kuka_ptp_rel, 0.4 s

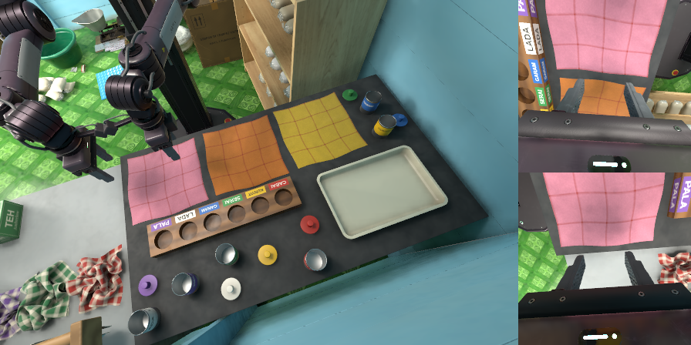R joints 14 -3 -1 78 -49 -93 -43, 499 -142 151, 0 0 -100, 100 7 0, 59. L joints 13 -5 -23 79 1 -92 -64, 488 47 152, 0 0 -100, -100 -6 0, 59. Torso joints 913. Base. Camera 892 238 693, -42 4 -91, 26 96 -8

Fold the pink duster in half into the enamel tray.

R: PTP_REL {A1 0.10, A2 0.32, A3 -0.38, A4 -0.45, A5 -0.13, A6 0.54, A7 0.44}
L: PTP_REL {A1 0.02, A2 0.02, A3 -0.31, A4 -0.23, A5 2.16, A6 0.23, A7 -1.87}
SET_torso({t1 -37.0})
